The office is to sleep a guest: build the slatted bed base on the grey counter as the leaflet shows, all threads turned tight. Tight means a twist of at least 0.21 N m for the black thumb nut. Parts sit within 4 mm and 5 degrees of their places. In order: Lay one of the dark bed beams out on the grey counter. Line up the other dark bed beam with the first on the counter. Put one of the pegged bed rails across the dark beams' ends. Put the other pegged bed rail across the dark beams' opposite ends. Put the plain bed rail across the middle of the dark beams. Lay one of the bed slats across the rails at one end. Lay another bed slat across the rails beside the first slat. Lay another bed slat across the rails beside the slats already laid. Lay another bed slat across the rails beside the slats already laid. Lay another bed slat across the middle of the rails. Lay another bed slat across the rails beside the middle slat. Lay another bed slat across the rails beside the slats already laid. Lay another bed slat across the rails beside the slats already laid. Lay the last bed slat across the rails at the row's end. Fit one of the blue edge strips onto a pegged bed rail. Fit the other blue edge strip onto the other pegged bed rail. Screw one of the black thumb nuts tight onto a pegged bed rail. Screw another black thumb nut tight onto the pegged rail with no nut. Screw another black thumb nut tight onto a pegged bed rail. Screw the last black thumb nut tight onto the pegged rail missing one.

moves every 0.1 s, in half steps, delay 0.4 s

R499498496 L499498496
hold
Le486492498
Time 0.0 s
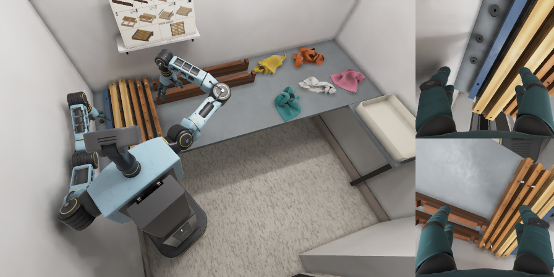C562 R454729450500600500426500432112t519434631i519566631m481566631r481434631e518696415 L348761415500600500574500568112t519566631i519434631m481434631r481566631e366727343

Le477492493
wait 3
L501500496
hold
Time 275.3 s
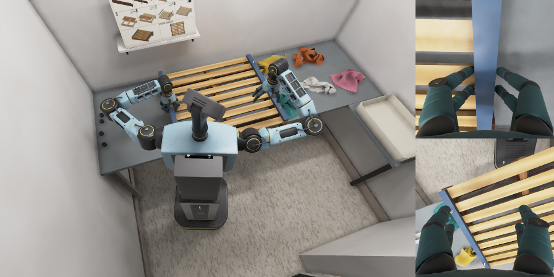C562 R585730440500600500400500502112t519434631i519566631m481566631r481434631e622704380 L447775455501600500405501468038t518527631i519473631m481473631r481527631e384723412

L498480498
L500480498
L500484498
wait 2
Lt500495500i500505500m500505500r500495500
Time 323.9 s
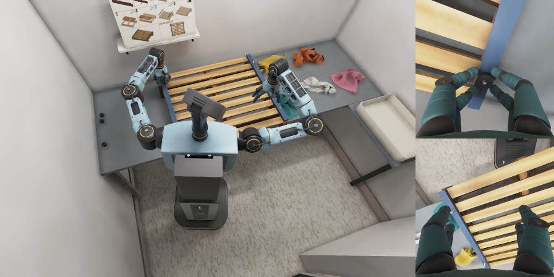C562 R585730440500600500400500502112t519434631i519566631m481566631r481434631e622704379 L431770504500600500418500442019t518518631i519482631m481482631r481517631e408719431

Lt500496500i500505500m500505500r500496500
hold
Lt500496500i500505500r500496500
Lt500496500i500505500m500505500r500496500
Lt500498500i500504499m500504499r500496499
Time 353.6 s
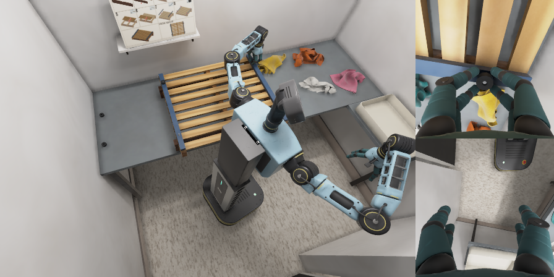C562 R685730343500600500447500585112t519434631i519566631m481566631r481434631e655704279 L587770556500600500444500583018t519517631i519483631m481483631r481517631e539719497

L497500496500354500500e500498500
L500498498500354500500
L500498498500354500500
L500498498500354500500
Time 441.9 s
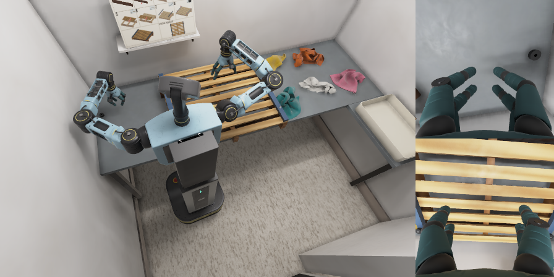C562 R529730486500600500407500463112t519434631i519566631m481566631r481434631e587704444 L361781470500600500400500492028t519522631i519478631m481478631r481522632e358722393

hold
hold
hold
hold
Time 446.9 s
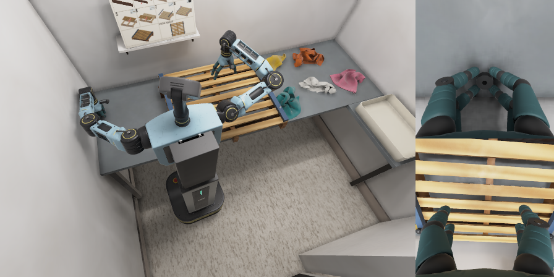C562 R529730486500600500407500463112t519434631i519566631m481566631r481434631e586704445 L325805461498600499531500405013t519514631i519484631m481484631r481514632e360731394

Lt500495498
Lt500495498i500507497m500508497r500492497
Lt500493498i500511496m500512495r500488495
hold
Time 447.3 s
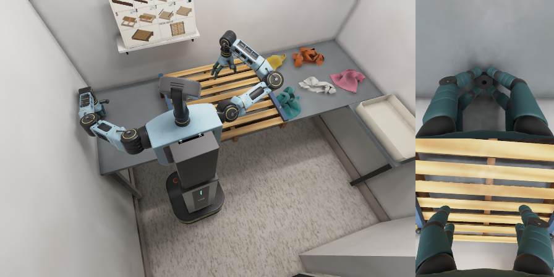C562 R529730486500600500407500463112t519434631i519566631m481566631r481434631e586704445 L325805461498600499531500405006t519510631i519488631m481488631r481510631e360731394

hold
Lt499495497i500508496m500509496r500490495
L512492502500490500500t499498499i500505498m500507498r500492497
L530478512500474500500t499500500i500502499m500504499r500495498
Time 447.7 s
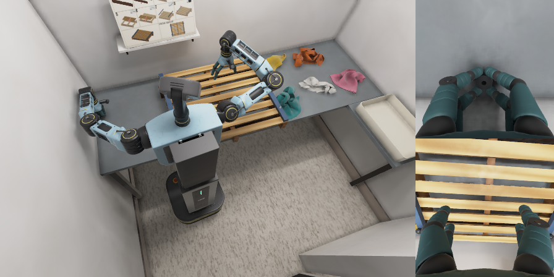C562 R529730486500600500407500463112t519434631i519566631m481566631r481434631e586704445 L325805461498600499531500405001t519507630i519490630m481489630r481508630e360731394

L556458522502452500500
L580440533502432500500m500504498
L598428538502418500500e495470507
L609422541502410500500
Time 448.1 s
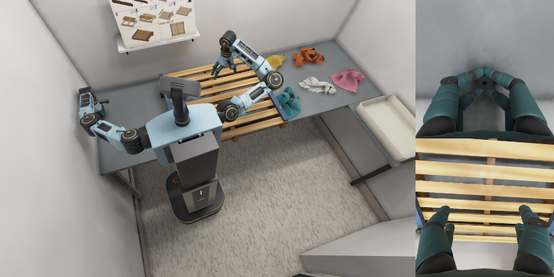C562 R529730486500600500407500463112t519434631i519566631m481566631r481434631e586704445 L326805461498600499532500405000t519506629i519492629m481490630r481507630e360731394

L612420536502404500500
L616418532502402498500
L617418526502400498500
L619416523502398498500
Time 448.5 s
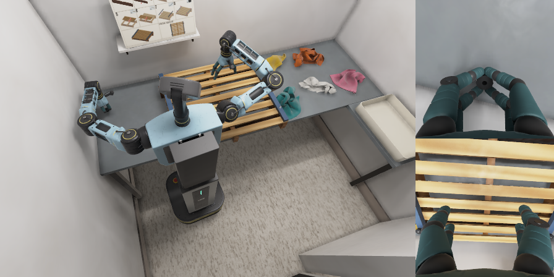C562 R529730486500600500407500463112t519434631i519566631m481566631r481434631e586704445 L338795466498600500565501424000t519506630i519492629m481490630r481508630e359728393

L618416521502398498500e514474530
L618416519500398498500e519472536
L616418518500398498500e522468537
L613418516500400498500
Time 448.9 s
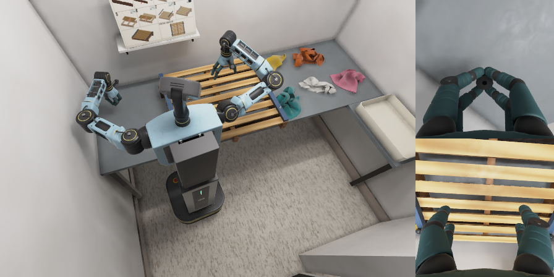C562 R529730486500600500407500463112t519434631i519566631m481566631r481434631e586704445 L357782472498600500595502469000t519506630i519492629m481490630r481508630e359724395

L601426514502408498500
L584436510502424498500
L559456506500446498500
hold
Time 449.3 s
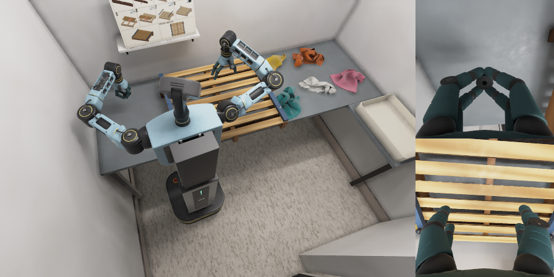C562 R529730486500600500407500463112t519434631i519566631m481566631r481434631e586704445 L376769476499600500597501525000t519506630i519492629m481490630r481508630e362720400

L512490500
L502496500500496500500
L500498498
hold
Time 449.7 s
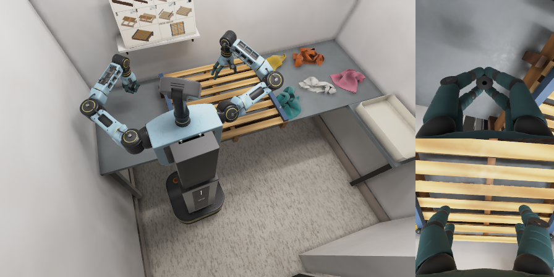C562 R529730486500600500407500463112t519434631i519566631m481566631r481434631e586704445 L388760478500600500581500559000t519506630i519492629m481490630r481508630e365716405

hold
hold
hold
L497500496
hold
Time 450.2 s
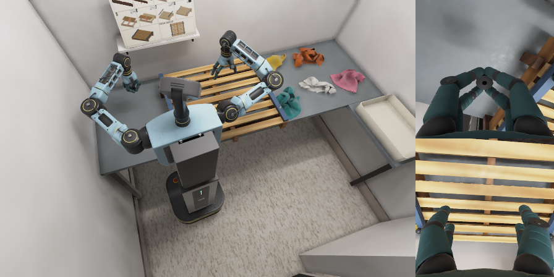C562 R529730486500600500407500463112t519434631i519566631m481566631r481434631e586704445 L390758478500600500577500564000t519506630i519492629m481490630r481508630e366715406

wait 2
L500500498
B500499496
B500498490
B499496481
B499495474
B499493466
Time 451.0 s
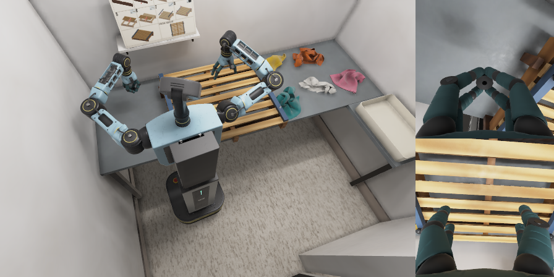C562 R529730486500600500407500463112t519434631i519566631m481566631r481434631e586704445 L390758478500600500577500564000t519506630i519492629m481490630r481508630e366715406

B498492459
B498490452
B498489446
B498488440
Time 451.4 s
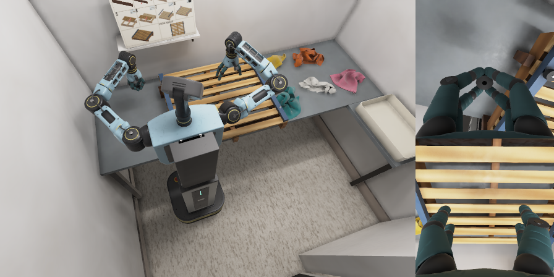C562 R536730484500600500405500467112t519434631i519566631m481566631r481434631e591704440 L396759483500600500580500560000t519506630i519492629m481490630r481508630e369715412

B497487434
B497486430
B496486425
B496485421
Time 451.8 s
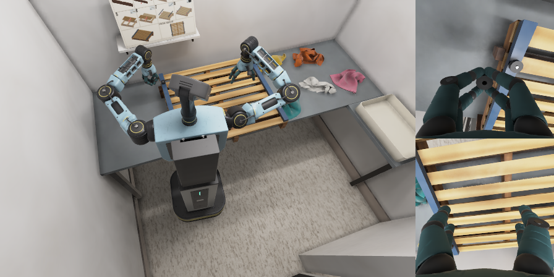C562 R558730475500600500402500482112t519434631i519566631m481566631r481434631e604704425 L420759495500600500588500547000t519506630i519492629m481490630r481508630e380715427

B496484418
B497483416
B496483415
B496483413
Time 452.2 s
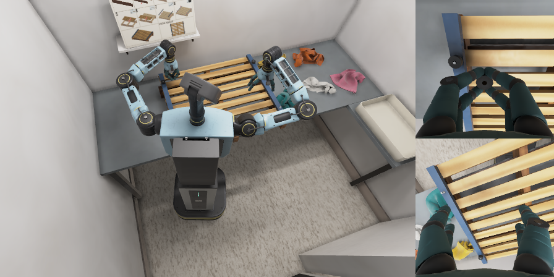C562 R584730458500600500400500503112t519434631i519566631m481566631r481434631e618705400 L453759506500600500596500527000t519506630i519492629m481490630r481508630e399715447

B496483413
B496483413
B496483415
B496484417
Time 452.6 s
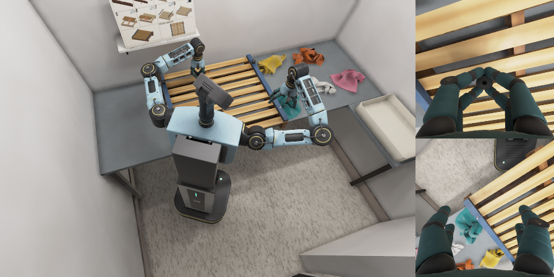C562 R609730431500600500404500528112t519434631i519566631m481566631r481434631e628704367 L495759510500600500600500503000t519506630i519492629m481490630r481508630e428715466

B496484419
B496485422
B497485426
B497486431
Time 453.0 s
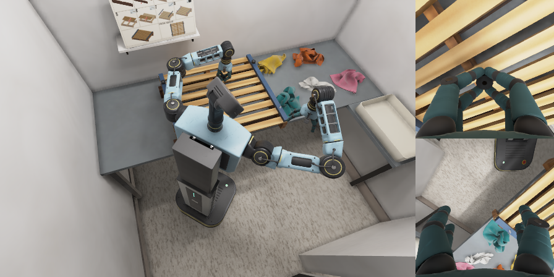C562 R628730397500600500414500551112t519434631i519566631m481566631r481434631e630705331 L536759503500600500598501478000t519506630i519492629m481490630r481508630e461715477

B497487436
B497489442
B498490448
B499491454
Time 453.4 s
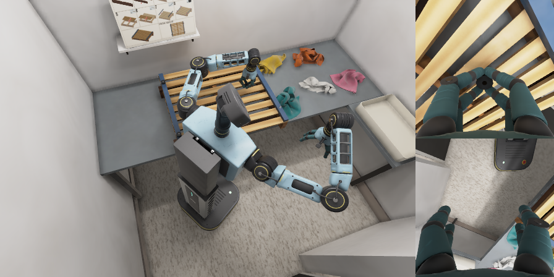C562 R637730365500600500427500569112t519434631i519566631m481566631r481434631e624705299 L571758488500600500590501457000t519506630i519492629m481490630r481508630e492715479

B499492461
B499494469
B499495476
B499497484
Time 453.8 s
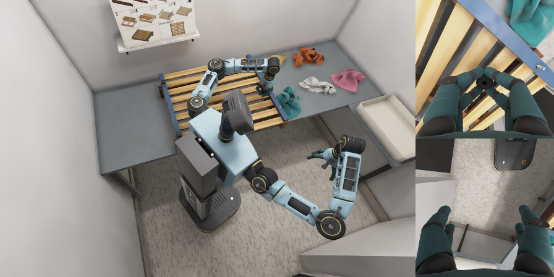C562 R638730340500600500440500580112t519434631i519566631m481566631r481434631e615704276 L594758472500600500582501442000t519506630i519492629m481490630r481508630e516715477

B499498492
hold
hold
hold
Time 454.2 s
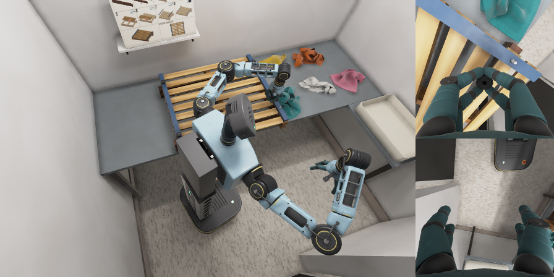C562 R638730327500600500447500585112t519434631i519566631m481566631r481434631e608704264 L605759462500600500577501436000t519506630i519492629m481490630r481508630e529715473

hold
hold
L503476495500498500500
L511452492500496500500
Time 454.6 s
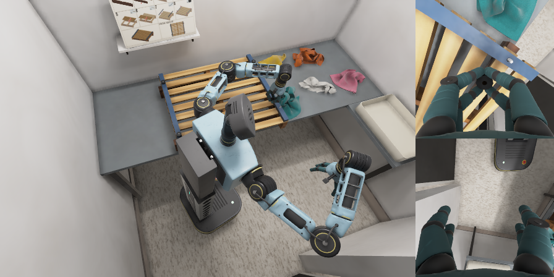C562 R638730326500600500447500585112t519434631i519566631m481566631r481434631e607704262 L606759462500600500576500435000t519506630i519492629m481490630r481508630e531715473

L528432484500492500500
L541428478500488500500
L549446473500482500500
L547470473500480498500
L543496476500480498500
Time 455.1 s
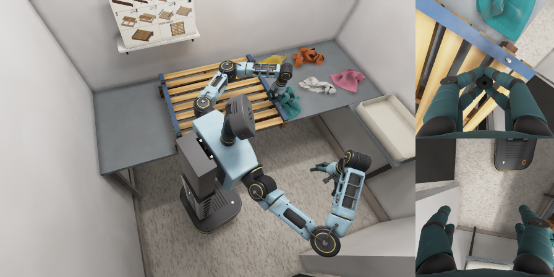C562 R638730326500600500447500585112t519434631i519566631m481566631r481434631e607704262 L606756461500600500577500436000t519506630i519492629m481490630r481508630e532714472

L538516480500482498500
L526524486
L513526492500492500500
L504518497
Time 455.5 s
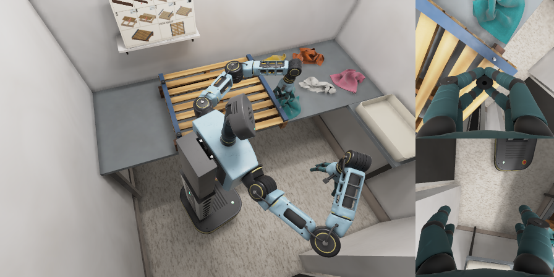C562 R638730326500600500447500585112t519434631i519566631m481566631r481434631e607704262 L614747457499600500582501442000t519506630i519492629m481490630r481508630e540710466

L498512500
L496506501500500498500
hold
hold
